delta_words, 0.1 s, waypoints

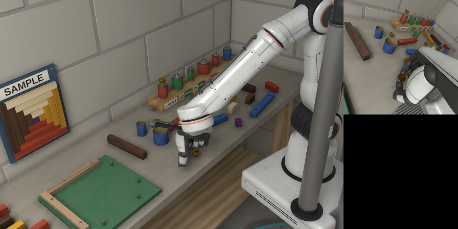R -6 809 998, -14 99 1, 13 1 99, 10, tips 24 44 154, 25 87 157, 9 64 91, -14 60 81, -31 59 74. Base. Camera 832, -3 54 84, 100 5 0

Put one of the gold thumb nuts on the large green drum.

R up 19 away 67 tipaway 0 close 10t501505499i501495498m500500499r500501499l501500499 B500501500
